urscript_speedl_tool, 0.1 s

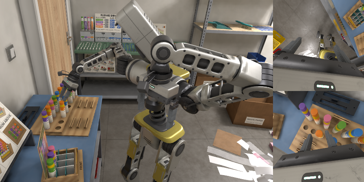R -424 698 1091, -44 82 -37, -65 0 76, 44. L 76 372 508, 0 100 0, -67 0 74, 110. Base. Camera 865, 3 50 87, 100 -6 0

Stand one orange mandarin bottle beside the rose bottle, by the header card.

speedl(in_tool([-0.042, -0.005, 0.080, 0.00, 0.00, 0.00]), a=5) # right
rq_move(154) # right
speedl(in_tool([0.000, 0.000, 0.000, 0.00, 0.00, 0.00]), a=5) # left
rq_move(0) # left
set_base([0.000, 0.000, 0.00])
